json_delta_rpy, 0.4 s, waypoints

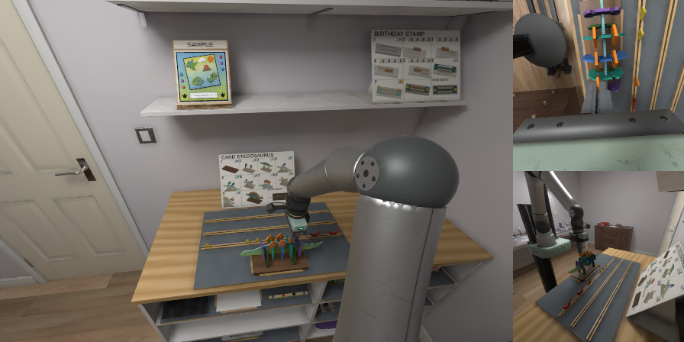R 475 -48 1008, 0 0 -100, 100 0 0, 3. Base. Camera 21 139 1603, 83 -10 -55, -12 -99 0

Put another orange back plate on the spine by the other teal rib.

{"arm": {"position": {"x": 0.0, "y": 0.0, "z": -6.5}, "grip": 0.00}, "base": {"forward": 0.0, "left": -0.1, "turn_left": 0.0}}
